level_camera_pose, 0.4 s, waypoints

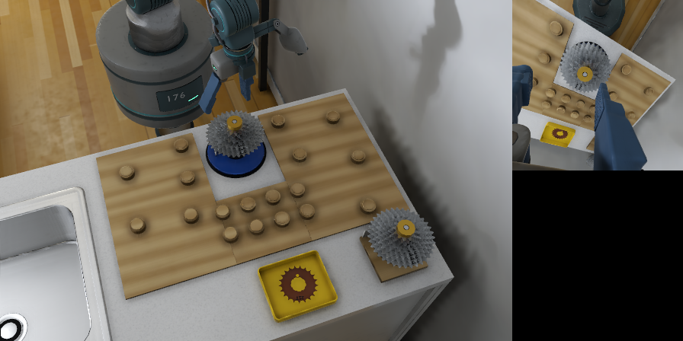R -26 938 828, 5 100 3, 87 -6 49, 90. Base. Camera 1160, 0 84 55, 100 0 0
R493734457505600503587494549090 B500500500

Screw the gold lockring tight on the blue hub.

done
